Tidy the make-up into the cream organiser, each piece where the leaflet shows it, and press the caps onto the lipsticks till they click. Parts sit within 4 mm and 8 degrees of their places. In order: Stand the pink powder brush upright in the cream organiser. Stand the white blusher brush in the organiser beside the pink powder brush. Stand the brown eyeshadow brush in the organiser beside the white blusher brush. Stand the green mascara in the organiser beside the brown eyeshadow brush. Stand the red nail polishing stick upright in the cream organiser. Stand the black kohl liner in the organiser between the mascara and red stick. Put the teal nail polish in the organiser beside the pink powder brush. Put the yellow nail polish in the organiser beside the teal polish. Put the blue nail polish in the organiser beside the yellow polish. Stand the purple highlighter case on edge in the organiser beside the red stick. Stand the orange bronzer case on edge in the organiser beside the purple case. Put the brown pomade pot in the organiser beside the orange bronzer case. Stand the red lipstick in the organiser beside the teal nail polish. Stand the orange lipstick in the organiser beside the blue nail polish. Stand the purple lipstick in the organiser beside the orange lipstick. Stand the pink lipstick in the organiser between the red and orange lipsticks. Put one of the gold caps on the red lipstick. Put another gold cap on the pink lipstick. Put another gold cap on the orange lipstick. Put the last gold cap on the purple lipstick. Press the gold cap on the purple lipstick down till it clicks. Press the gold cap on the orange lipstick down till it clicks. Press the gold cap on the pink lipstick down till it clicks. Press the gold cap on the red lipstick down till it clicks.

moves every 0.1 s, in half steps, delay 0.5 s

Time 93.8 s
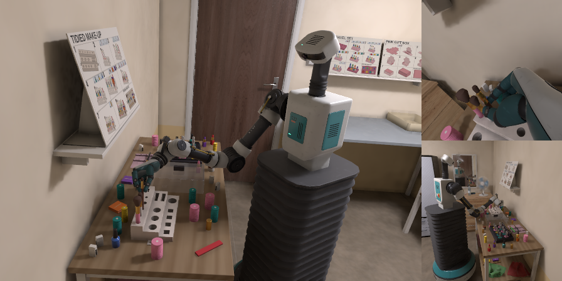C523 R449657483516544412402495480000t516537624i516557626m506545565r490542559l479541553e540658558

R503508500
R502508499
R502510499
R504510499
R504508499
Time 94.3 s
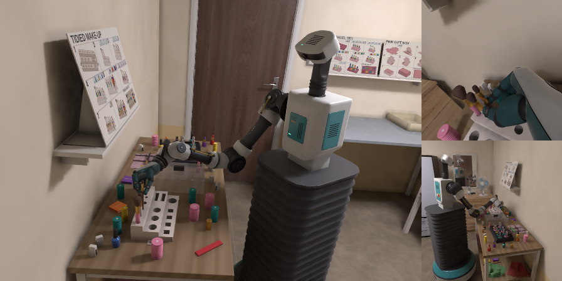C523 R449660483516544412402495480000t516537624i516557626m506545565r490542559l479541553e540658558

R503508500
R502508499
R503508500
R502508499
R503510500
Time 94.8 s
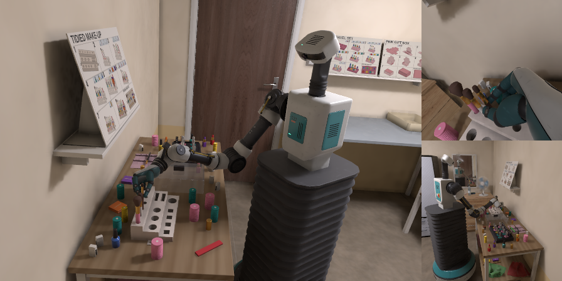C523 R449663483516544412402495480000t516537624i516557626m506545565r490542559l479541553e541659559

R502508499
R504508499t500507498i501493498m500500501
R502506499
hold
hold
